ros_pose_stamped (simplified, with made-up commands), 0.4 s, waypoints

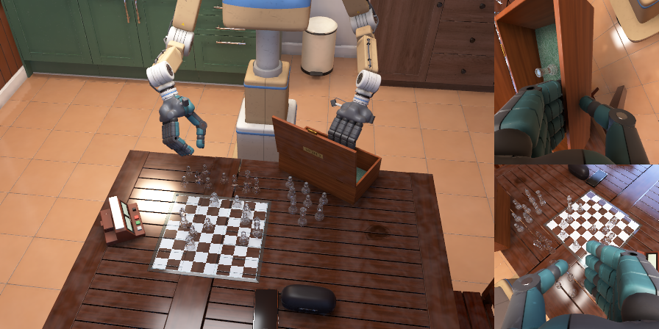R 575 -200 205, 43 44 -79, 70 -71 -1, 33, tips 0 -31 181, 43 28 184, 14 28 184, -14 28 184, -43 28 184. L 352 336 67, 48 -26 -83, -72 43 -55, 5, tips 0 19 178, 43 -12 183, 14 -12 183, -14 -12 183, -43 -12 183. Camera 1947 221 1353, -74 -12 -66, -14 99 -2
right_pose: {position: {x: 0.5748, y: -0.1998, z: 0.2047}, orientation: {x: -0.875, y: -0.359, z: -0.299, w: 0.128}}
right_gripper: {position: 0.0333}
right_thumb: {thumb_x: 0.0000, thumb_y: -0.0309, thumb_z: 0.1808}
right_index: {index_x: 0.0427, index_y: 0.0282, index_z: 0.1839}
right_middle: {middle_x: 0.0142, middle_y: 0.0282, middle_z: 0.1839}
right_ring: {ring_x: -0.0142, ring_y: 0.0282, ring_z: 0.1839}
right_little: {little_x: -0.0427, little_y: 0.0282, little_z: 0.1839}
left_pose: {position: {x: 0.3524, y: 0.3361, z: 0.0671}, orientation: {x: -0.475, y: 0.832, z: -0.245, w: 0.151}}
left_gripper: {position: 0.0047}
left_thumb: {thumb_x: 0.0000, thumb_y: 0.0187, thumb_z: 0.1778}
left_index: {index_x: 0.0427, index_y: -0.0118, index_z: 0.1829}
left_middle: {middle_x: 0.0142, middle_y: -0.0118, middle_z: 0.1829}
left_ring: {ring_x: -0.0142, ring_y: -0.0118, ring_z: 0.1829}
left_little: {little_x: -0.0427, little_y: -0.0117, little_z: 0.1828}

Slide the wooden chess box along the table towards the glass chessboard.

right_pose: {position: {x: 0.5749, y: -0.1995, z: 0.2048}, orientation: {x: -0.875, y: -0.359, z: -0.299, w: 0.127}}
right_gripper: {position: 0.0331}
right_thumb: {thumb_x: 0.0000, thumb_y: -0.0306, thumb_z: 0.1808}
right_index: {index_x: 0.0427, index_y: 0.0283, index_z: 0.1839}
right_middle: {middle_x: 0.0142, middle_y: 0.0283, middle_z: 0.1839}
right_ring: {ring_x: -0.0142, ring_y: 0.0283, ring_z: 0.1839}
right_little: {little_x: -0.0427, little_y: 0.0283, little_z: 0.1839}
left_pose: {position: {x: 0.3515, y: 0.3301, z: 0.0695}, orientation: {x: -0.466, y: 0.832, z: -0.258, w: 0.154}}
left_gripper: {position: 0.0000}
left_thumb: {thumb_x: 0.0000, thumb_y: 0.0011, thumb_z: 0.1713}
left_index: {index_x: 0.0427, index_y: -0.0012, index_z: 0.1781}
left_middle: {middle_x: 0.0142, middle_y: -0.0012, middle_z: 0.1781}
left_ring: {ring_x: -0.0142, ring_y: -0.0011, ring_z: 0.1781}
left_little: {little_x: -0.0427, little_y: -0.0011, little_z: 0.1781}
